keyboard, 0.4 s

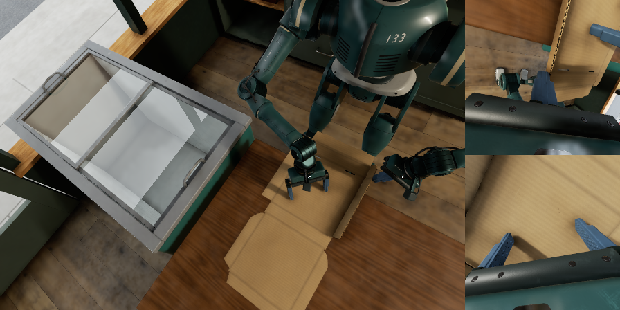R 71 963 299, 6 94 -35, -98 0 -18, 110. L 295 943 325, -50 86 14, -71 -49 51, 0. Base. Camera 1800, -18 88 43, 98 20 0

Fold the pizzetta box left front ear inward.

R> d1 L> a23 f6 w16
